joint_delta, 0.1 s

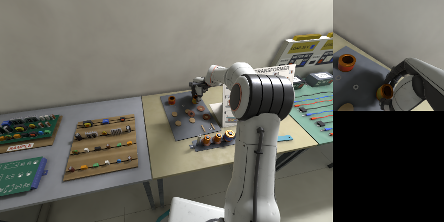R joints -7 37 85 13 27 -34, 788 143 48, 0 0 -100, 94 33 0, 38, tips 22 36 177, 34 96 178, 9 96 178, -14 57 88, -30 56 79. Torso joints 445. Base. Camera 20 174 711, 67 15 -73, 22 -98 0

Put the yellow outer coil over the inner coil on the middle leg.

R500500499499501501485t501512497i499496499m500494498r500501496l500501497
